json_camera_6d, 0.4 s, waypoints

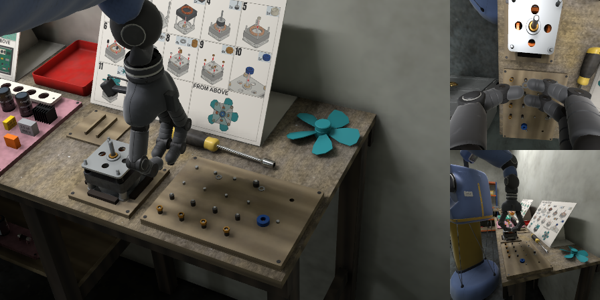R -109 23 1097, 8 79 61, 45 -57 69, 2, tips 0 -14 159, 15 13 161, -15 9 159. Camera 766, -7 -78 -62
{"arm": {"position": [-0.109, 0.023, 1.097], "rotation": [-0.891, -0.217, 0.399, 0.447, -0.574, 0.686], "gripper": 0.002, "thumb": [0.000, -0.014, 0.159], "index": [0.015, 0.013, 0.161], "middle": [-0.015, 0.009, 0.159]}}

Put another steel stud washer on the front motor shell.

{"arm": {"position": [-0.164, 0.019, 1.092], "rotation": [-0.769, -0.348, 0.536, 0.635, -0.506, 0.584], "gripper": 0.000, "thumb": [0.000, -0.012, 0.157], "index": [0.015, 0.010, 0.159], "middle": [-0.015, 0.009, 0.159]}}
